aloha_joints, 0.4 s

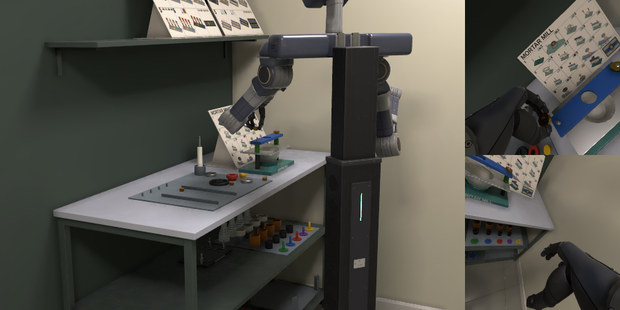R joints 107 13 -61 116 36 -92 -32, 355 -399 151, 0 0 -100, 100 0 0, 84, tips 15 -3 124, 23 96 125, 7 96 125, -10 40 66, -22 39 60. L joints 15 53 -62 93 11 -108 76, 533 87 212, 1 -1 -100, -86 -51 0, 20, tips 15 -27 124, 23 -61 125, 6 -63 125, -10 -43 56, -22 -41 51. Torso joints 707. Base. Camera -1967 1197 644, 91 -36 -20, -37 -93 -1
[0.259, 0.920, -1.087, 1.620, 0.188, -1.886, 1.331, 0.21, 0.015, -0.027, 0.124, 0.023, -0.061, 0.125, 0.006, -0.063, 0.125, -0.010, -0.043, 0.056, -0.022, -0.041, 0.051, 1.859, 0.234, -1.059, 2.030, 0.629, -1.597, -0.562, 0.87, 0.015, -0.003, 0.124, 0.023, 0.096, 0.125, 0.007, 0.096, 0.125, -0.010, 0.040, 0.066, -0.022, 0.039, 0.060, 0.707, 0.000, 0.000, 0.000]

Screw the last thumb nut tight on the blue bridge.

[0.212, 0.909, -1.093, 1.565, 0.159, -1.878, 1.396, 0.06, 0.017, -0.048, 0.117, 0.022, -0.050, 0.122, 0.005, -0.052, 0.120, -0.010, -0.043, 0.056, -0.021, -0.041, 0.051, 1.859, 0.234, -1.058, 2.029, 0.631, -1.598, -0.562, 0.88, 0.015, -0.003, 0.124, 0.023, 0.097, 0.125, 0.007, 0.096, 0.125, -0.010, 0.040, 0.066, -0.021, 0.039, 0.060, 0.707, 0.000, 0.000, 0.000]
